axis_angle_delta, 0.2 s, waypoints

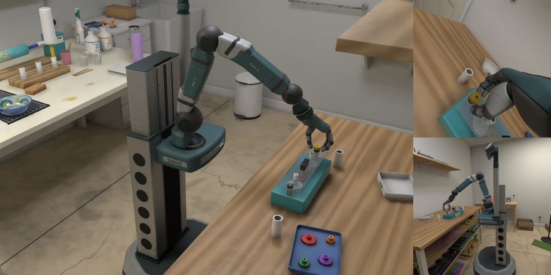R 552 127 114, 0 0 -100, 98 22 0, 31, tips 15 24 124, 24 70 126, 6 70 126. Base. Camera 861 -1313 925, -42 77 -48, 88 48 0

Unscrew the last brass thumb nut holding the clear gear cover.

position: 0.0 -0.8 0.0; rotation: 0.09 -0.08 -0.99 0.7; gripper: 3.0; thumb: 0.0 0.0 0.0; index: 0.0 0.0 0.0; middle: 0.0 0.0 0.0
base: 0.0 0.0 0.0
